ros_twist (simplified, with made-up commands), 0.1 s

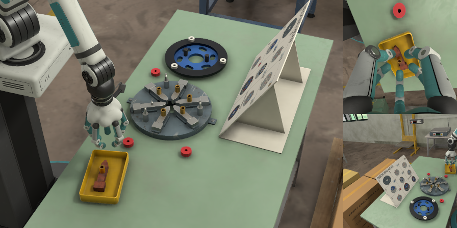R 397 -147 925, 0 1 -100, 45 -89 0, 40, tips 0 -28 147, 26 -8 147, 16 22 147, -17 22 147, -27 -9 147. Base. Camera 963 -1196 2108, -24 69 -68, 95 31 -2

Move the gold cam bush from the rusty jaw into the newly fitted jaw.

twist: {linear: {x: -0.014, y: -0.113, z: -0.036}, angular: {x: 0.00, y: 0.00, z: 0.00}}
gripper: {position: 0.040}
thumb: {thumb_x: 0.000, thumb_y: 0.000, thumb_z: 0.000}
index: {index_x: 0.000, index_y: 0.000, index_z: 0.000}
middle: {middle_x: 0.000, middle_y: 0.000, middle_z: 0.000}
ring: {ring_x: 0.000, ring_y: 0.000, ring_z: 0.000}
little: {little_x: 0.000, little_y: 0.000, little_z: 0.000}
cmd_vel: {linear: {x: 0.000, y: 0.000}, angular: {z: 0.00}}
